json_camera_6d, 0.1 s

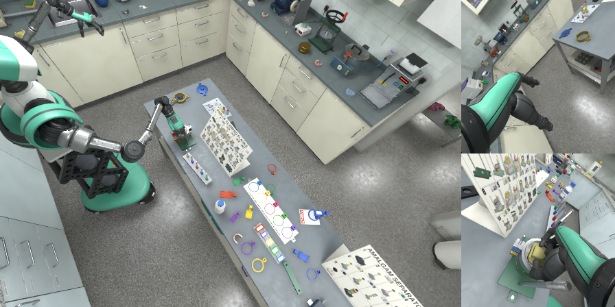R -297 -144 1306, 4 37 93, 58 75 -32, 18, tips 16 24 107, 17 70 108, 7 44 68, -10 41 59, -22 40 54. L -836 -725 1279, -10 46 88, -92 28 -25, 94, tips 15 8 124, 23 -99 126, 7 -102 126, -10 -40 66, -22 -39 60. Base. Camera 1214, 10 -45 -88
{"right": {"position": [-0.297, -0.144, 1.306], "rotation": [0.815, -0.549, 0.188, 0.579, 0.750, -0.321], "gripper": 0.018, "thumb": [0.016, 0.024, 0.107], "index": [0.017, 0.070, 0.108], "middle": [0.007, 0.044, 0.068], "ring": [-0.010, 0.041, 0.059], "little": [-0.022, 0.040, 0.054]}, "left": {"position": [-0.836, -0.725, 1.279], "rotation": [0.367, 0.844, -0.392, -0.925, 0.285, -0.253], "gripper": 0.094, "thumb": [0.015, 0.008, 0.124], "index": [0.023, -0.099, 0.126], "middle": [0.007, -0.102, 0.126], "ring": [-0.010, -0.040, 0.066], "little": [-0.022, -0.039, 0.060]}, "base": [0.000, 0.000, 0.000]}

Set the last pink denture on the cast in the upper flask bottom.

{"right": {"position": [-0.295, -0.153, 1.287], "rotation": [0.794, -0.570, 0.210, 0.607, 0.732, -0.311], "gripper": 0.018, "thumb": [0.015, 0.023, 0.107], "index": [0.017, 0.071, 0.107], "middle": [0.007, 0.044, 0.069], "ring": [-0.010, 0.041, 0.061], "little": [-0.022, 0.040, 0.055]}, "left": {"position": [-0.836, -0.725, 1.279], "rotation": [0.367, 0.844, -0.392, -0.925, 0.285, -0.253], "gripper": 0.094, "thumb": [0.015, 0.008, 0.124], "index": [0.024, -0.102, 0.125], "middle": [0.007, -0.102, 0.126], "ring": [-0.010, -0.040, 0.065], "little": [-0.021, -0.039, 0.060]}, "base": [0.000, 0.000, 0.000]}
